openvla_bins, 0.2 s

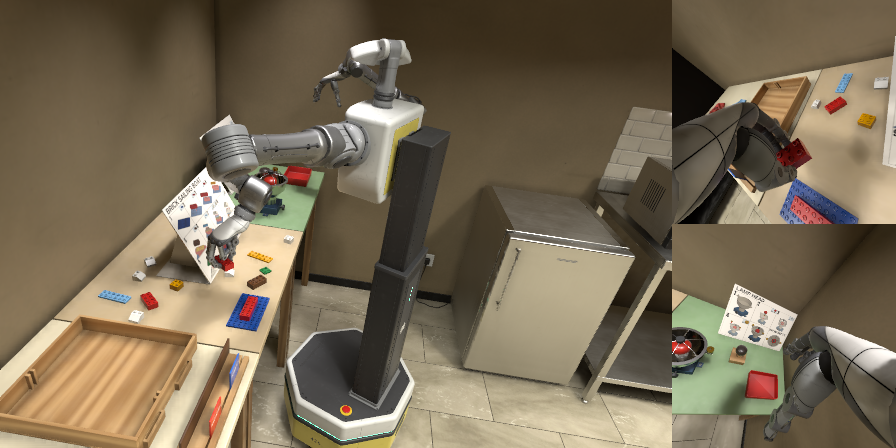R -41 -557 1995, -11 87 48, -87 -32 38, 104, tips 9 -10 133, 25 112 135, 7 113 135, -11 113 131. L -339 109 1312, -11 87 48, 70 -27 66, 26, tips 15 -28 134, 25 -70 135, 6 -69 135, -11 -47 60. Base. Camera 951, 11 -87 -48

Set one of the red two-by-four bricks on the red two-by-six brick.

128 128 128 128 128 128 255 128 128 128 128 128 128 128 128 128 128 128 128 134 136 131 127 143 137 26 127 128 128 128 128 128 128 128 128 128 128 128 128 128 128
